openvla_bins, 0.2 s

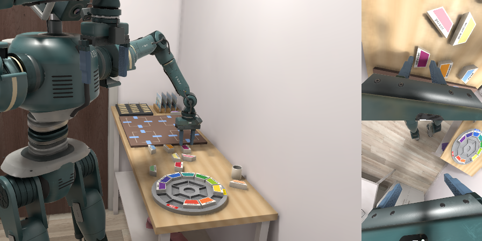R -179 -109 857, -7 95 32, 55 -23 81, 110. L 26 105 1706, -7 95 31, -95 3 -32, 42. Base. Camera 683, 7 -95 -32

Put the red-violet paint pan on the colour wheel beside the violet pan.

128 128 128 128 128 128 255 127 134 130 128 128 128 98 128 128 128
